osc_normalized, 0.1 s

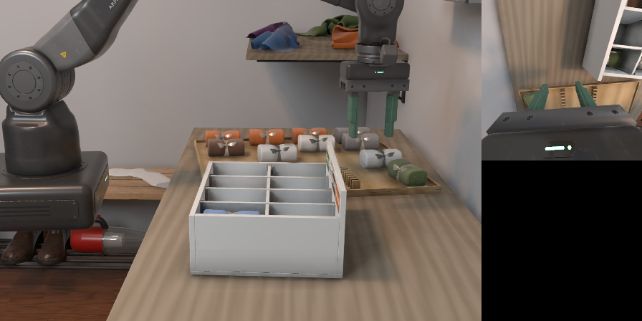R 674 -165 149, 0 0 -100, -100 -6 0, 54. Base. Camera 363 -1267 419, 7 96 -28, 100 -7 0

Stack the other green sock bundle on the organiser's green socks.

[0.091, 0.100, -0.055, -0.006, -0.002, 0.023, 0.01, 0.000, 0.000, 0.000]
